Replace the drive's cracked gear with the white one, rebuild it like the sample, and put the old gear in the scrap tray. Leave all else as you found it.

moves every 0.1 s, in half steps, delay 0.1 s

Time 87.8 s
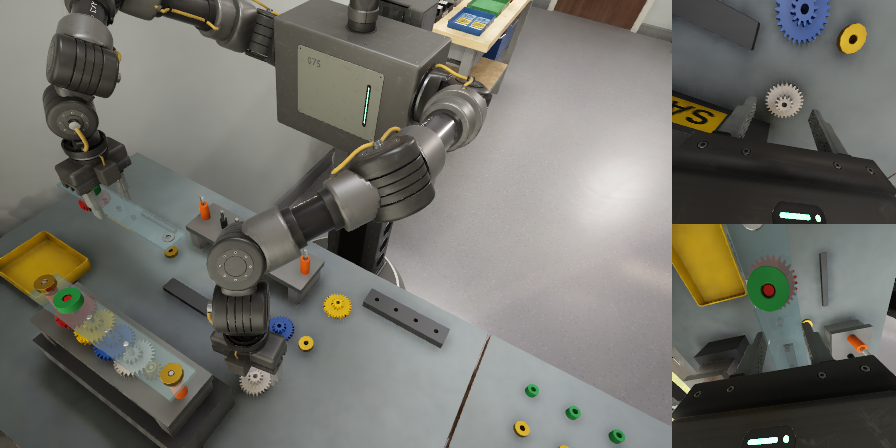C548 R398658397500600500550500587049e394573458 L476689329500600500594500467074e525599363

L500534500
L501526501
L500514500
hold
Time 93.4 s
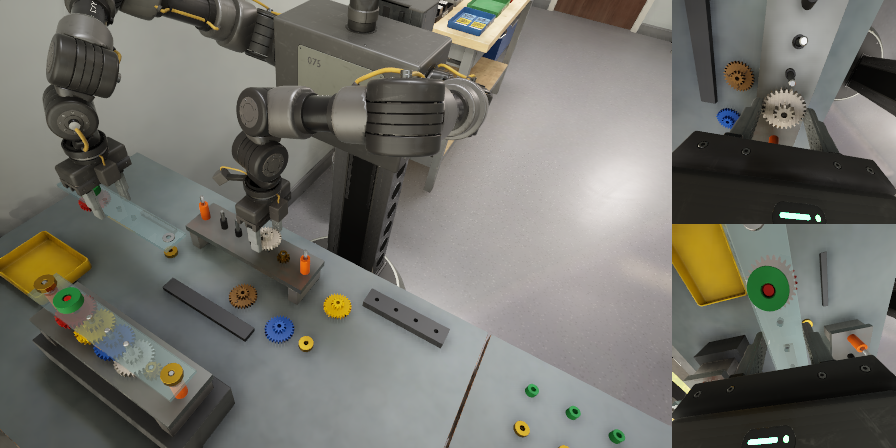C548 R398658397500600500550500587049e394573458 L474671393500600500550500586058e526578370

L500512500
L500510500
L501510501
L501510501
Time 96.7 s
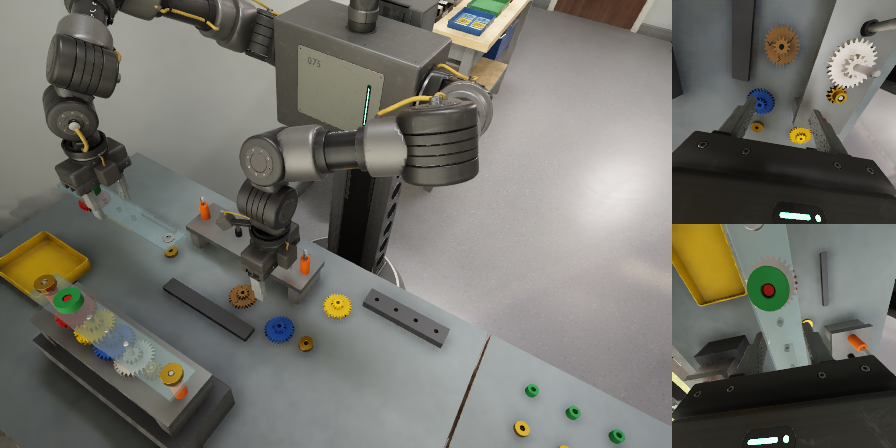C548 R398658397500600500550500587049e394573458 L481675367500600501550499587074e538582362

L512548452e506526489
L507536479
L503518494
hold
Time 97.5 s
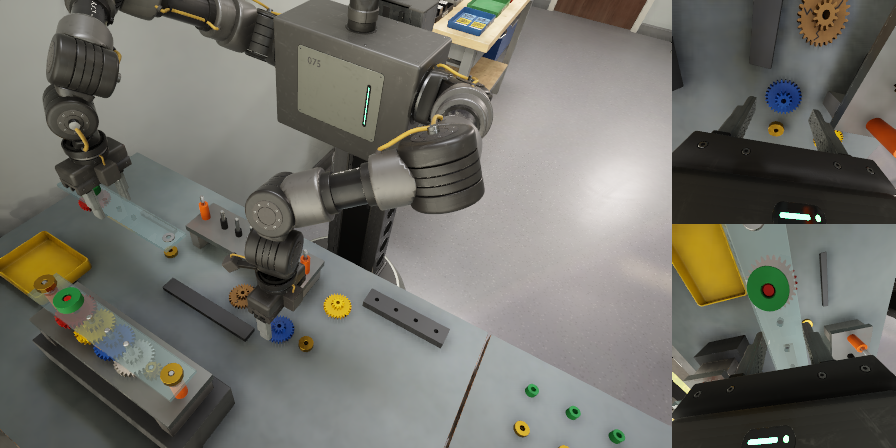C548 R398658397500600500550500587049e394573458 L484685355500600500550500587074e540589359

L499536501
L499538499
L500536500
L501526501
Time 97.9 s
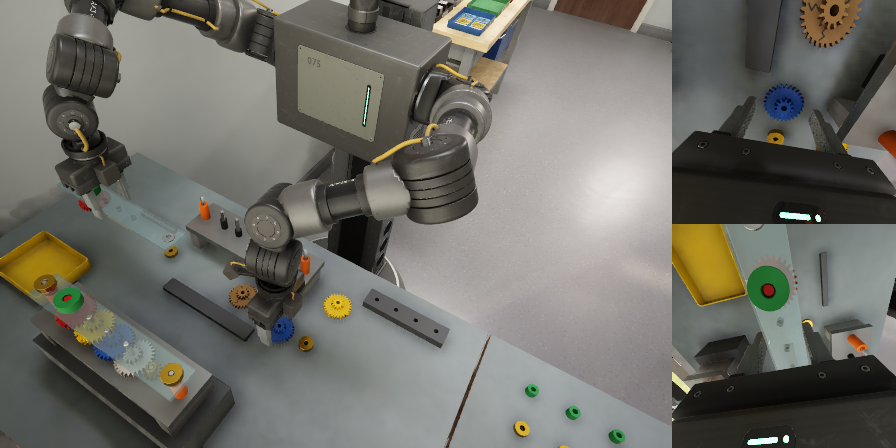C548 R398658397500600500550500587049e394573458 L484692355500600500550500587074e538595358

L501514501
hold
hold
hold
L500498500500500500460
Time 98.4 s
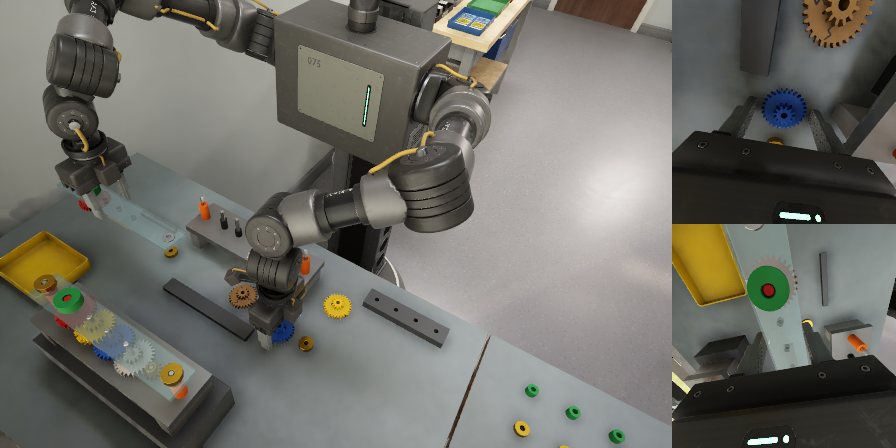C548 R398658397500600500550500587049e394573458 L484695355500600500550500587074e538596358

L500498500500500500460
L500500500500500500460
L501500501500500500460
L501500501500500500460
L500500500500500500490
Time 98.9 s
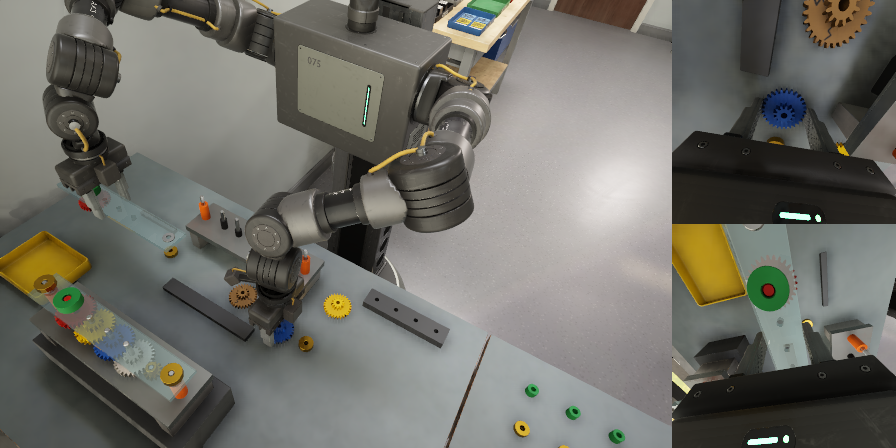C548 R398658397500600500550500587049e394573458 L484695355500600500550500587058e538596358

L500500500500500500490
L500500500500500500490
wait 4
L501480501
L501456501
L499422501
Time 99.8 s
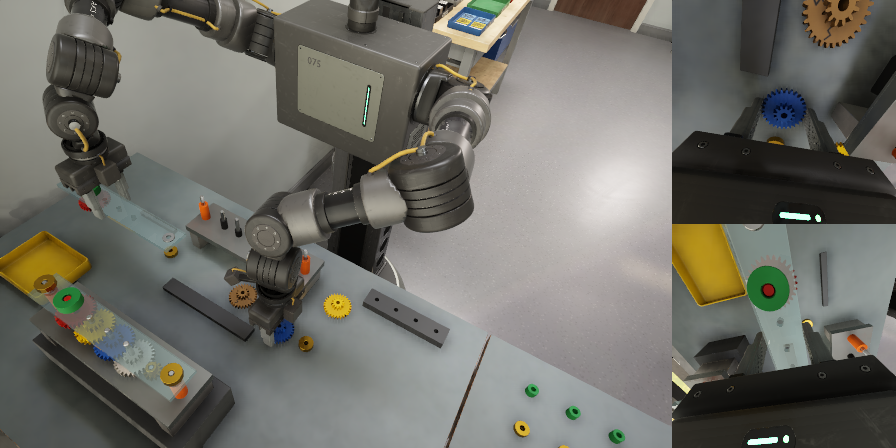C548 R398658397500600500550500587049e394573458 L484694355500600500550500587058e538595358

L498400507e512430519
L490396527
L478410555
L463440583
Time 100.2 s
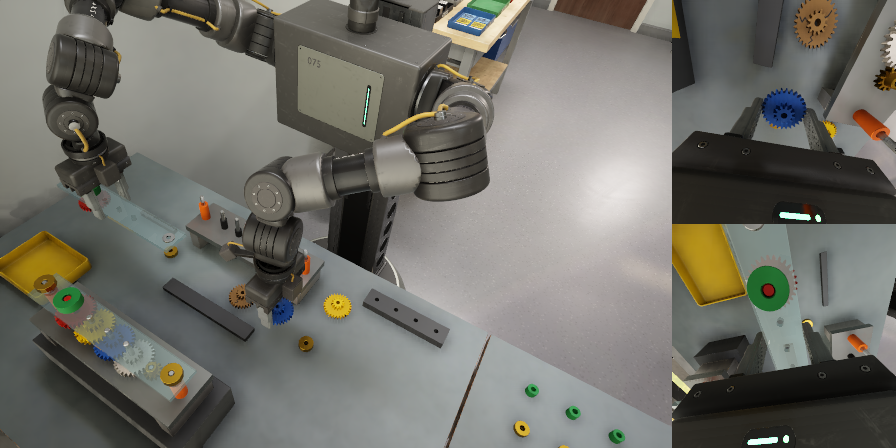C548 R398658397500600500550500587049e394573458 L483676357500600500550500587058e541583361

L456464601
L453478609e444478534
L451478611
L456480607
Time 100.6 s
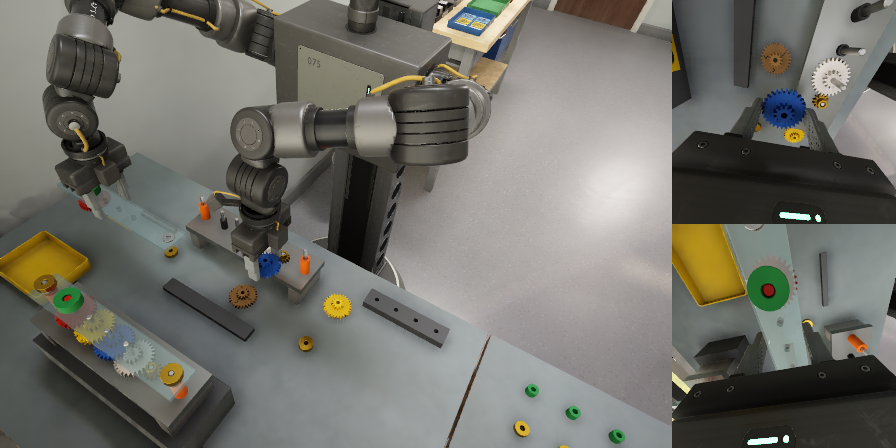C548 R398658397500600500550500587049e394572458 L473666379500600500550500587058e529575370

L460484600
L470496570
L482510542
L493512518
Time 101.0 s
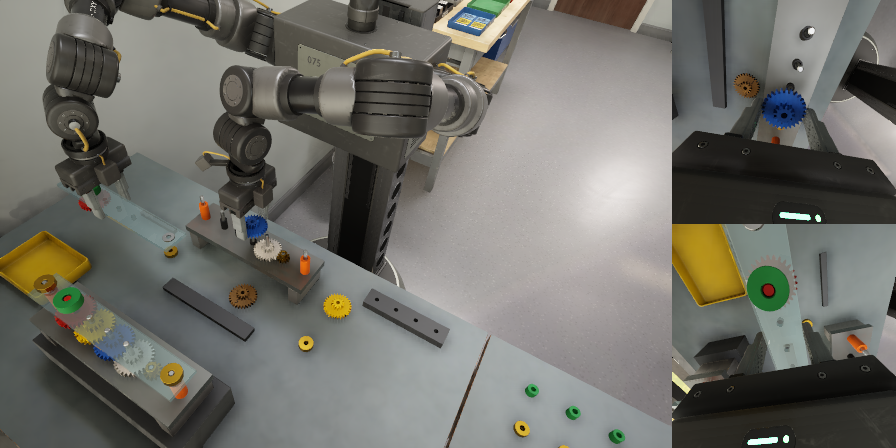C548 R398658397500600500550500587049e394572458 L466663396500600500550500587058e521574375

hold
hold
hold
L500500500500502500500
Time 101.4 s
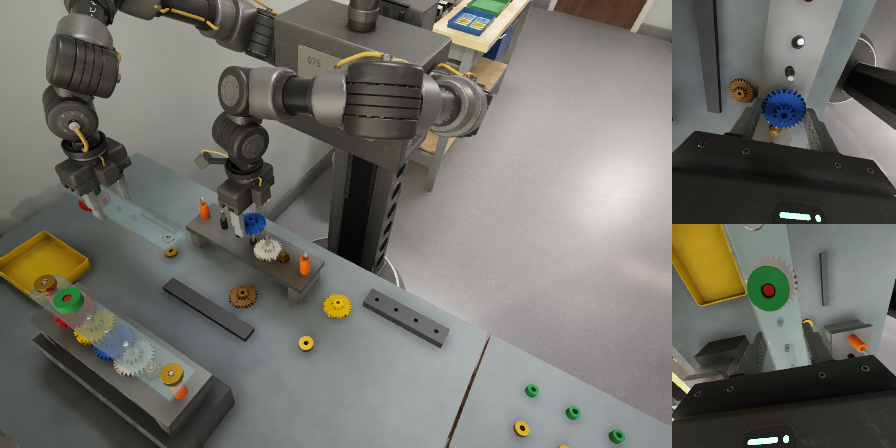C548 R398658397500600500550500587049e394572458 L466665398500600500550500587058e519575376

L500502500500506500500
L500502500500510500500
L500504500499510501500
L500508500499506501500
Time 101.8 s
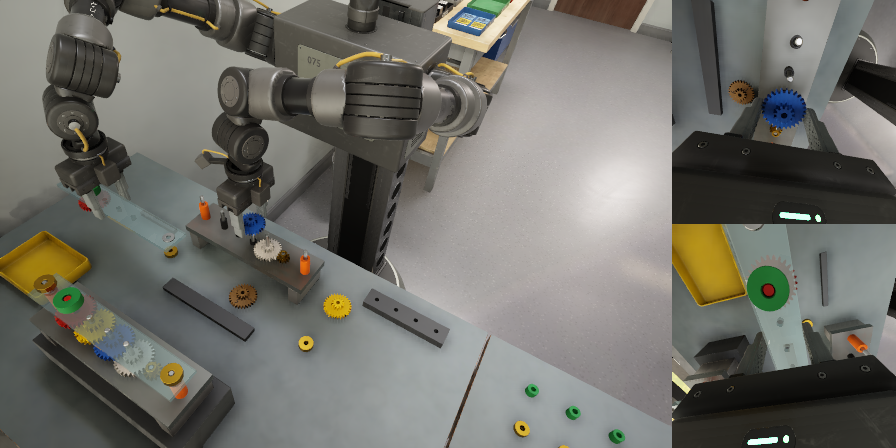C548 R398658397500600500550500587049e394572458 L465665398500600500554500584058e519576376

L500510500500504500500
L500510500
L501510499
L500514500
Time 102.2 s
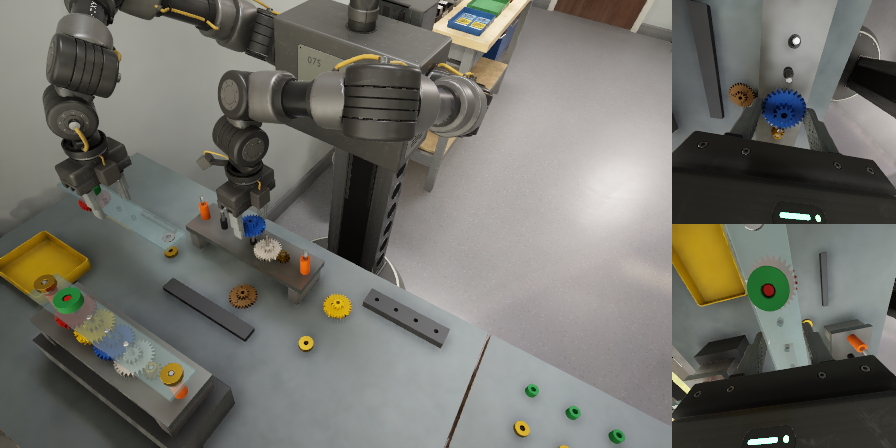C548 R398658397500600500550500587049e394572458 L465667398500600500556500583058e519576376

L500512500
L501512501
L500512500
L500512500
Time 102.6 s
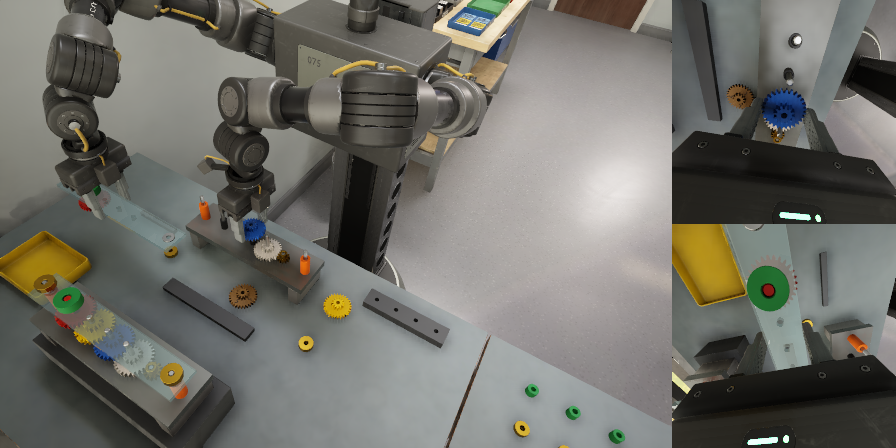C548 R398658397500600500550500587049e394572458 L465670398500600500556500583058e518578375

L500510500
L500510500
L500512500
L500512500
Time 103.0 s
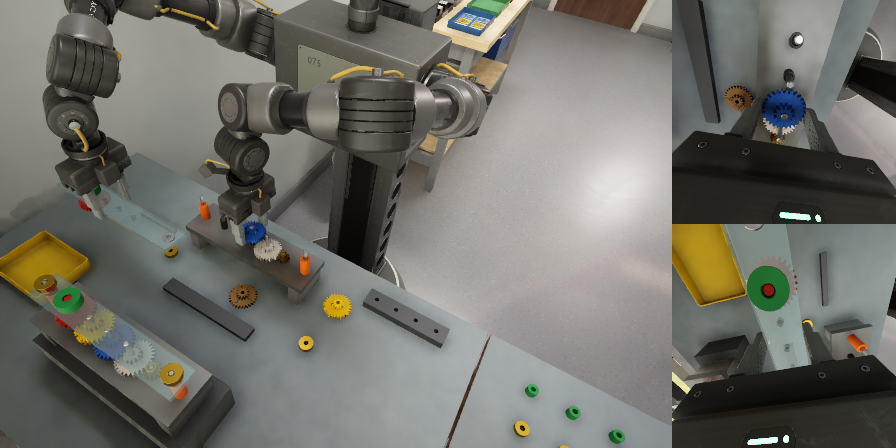C548 R398658397500600500550500587049e394572458 L465672398500600500556500583058e518580375

L500512500e497502503
L500510500
L500510500
L500510500
